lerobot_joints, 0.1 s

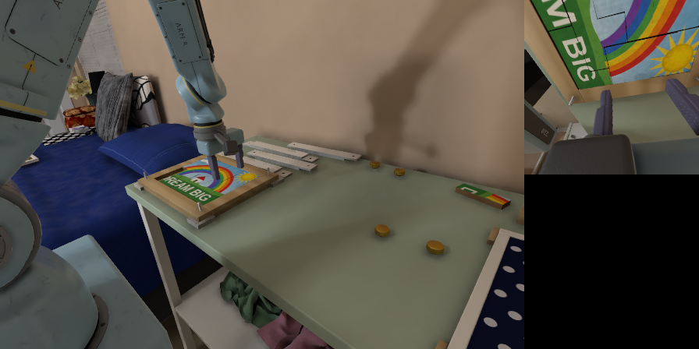R joints -2 31 22 124 -33 33 -57, 449 139 72, 0 0 -100, 100 2 0, 63. Torso joints 472. Base. Camera 119 -381 341, 60 67 -42, 71 -70 -10
{"j1.pos": -2.1, "j2.pos": 31.4, "j3.pos": 22.3, "j4.pos": 123.8, "j5.pos": -33.0, "j6.pos": 33.5, "j7.pos": -56.8, "grip.pos": 88, "t1.pos": 471.7, "forward.pos": 0.0, "left.pos": 0.0, "turn_left.pos": 0.0}

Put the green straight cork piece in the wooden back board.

{"j1.pos": -2.1, "j2.pos": 31.7, "j3.pos": 22.3, "j4.pos": 123.5, "j5.pos": -33.0, "j6.pos": 33.7, "j7.pos": -57.0, "grip.pos": 88, "t1.pos": 471.7, "forward.pos": 13.3, "left.pos": 0.0, "turn_left.pos": 0.0}
